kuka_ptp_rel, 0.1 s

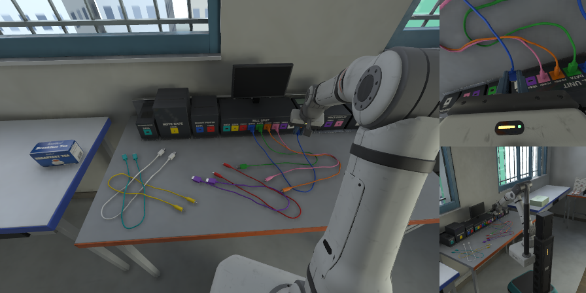R joints -3 27 100 0 33 -1, 667 37 81, 34 2 -94, -7 100 0, 16. Torso joints 391. Base. Head 17 46. Camera 0 174 603, 66 21 -72, 30 -95 0

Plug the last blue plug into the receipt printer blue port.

PTP_REL {A1 -2.81, A2 -0.81, A3 1.08, A4 -1.08, A5 -0.16, A6 2.38}
GRIP(0.0)
